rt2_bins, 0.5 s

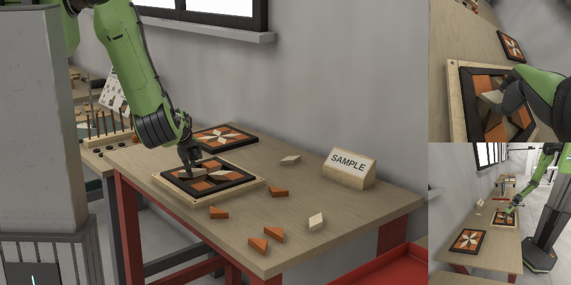R 352 -307 55, -2 -17 -98, 100 -9 0, 19, tips 15 23 124, 15 68 125, 7 44 63, -10 43 56. Base. Camera -1105 -547 683, 93 11 -34, 10 -99 -4

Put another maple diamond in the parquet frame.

0 128 128 123 128 128 128 245 128 128 128 128 128 128 128 128 128 128 128 128 128 128 128
